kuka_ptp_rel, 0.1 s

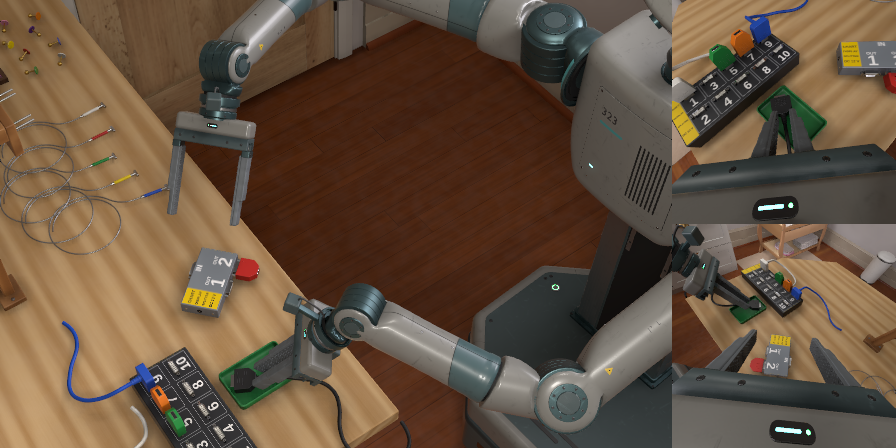R joints 82 74 -78 96 -77 51 -22, 689 -437 186, 56 44 -70, 63 -78 1, 100. L joints 61 -3 -62 73 -143 69 23, 753 -195 32, 48 -41 -78, -65 -76 0, 21. Torso joints 596. Camera 1209 586 1614, -38 -48 -79, -78 63 -1

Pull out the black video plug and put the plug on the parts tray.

L: PTP_REL {A1 0.52, A2 0.29, A3 0.26, A4 1.14, A5 0.37, A6 1.14, A7 0.40}
